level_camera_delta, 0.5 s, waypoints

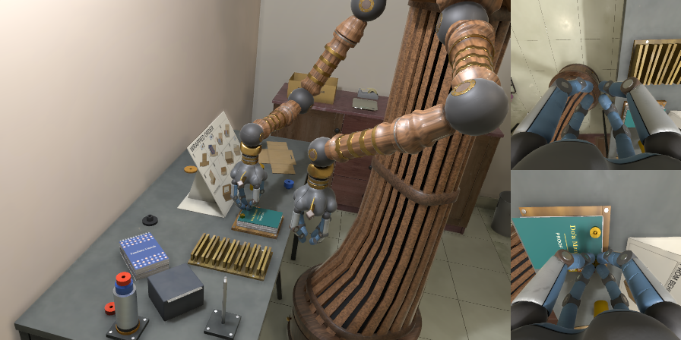R 30 829 1311, 0 100 0, -50 0 86, 12, tips 0 -16 178, 16 0 178, -1 15 178, -16 0 178. L 219 745 1024, 0 100 0, -87 0 -50, 22, tips 0 21 179, 20 0 179, 0 -20 179, -20 1 179. Base. Camera 878, 3 46 89, 100 -7 0

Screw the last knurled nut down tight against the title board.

R500500500500562500488t500507496i489501494m500489494r511499495 L500500500500500500499t500500500i500500500m500500500r500501500 B500500500
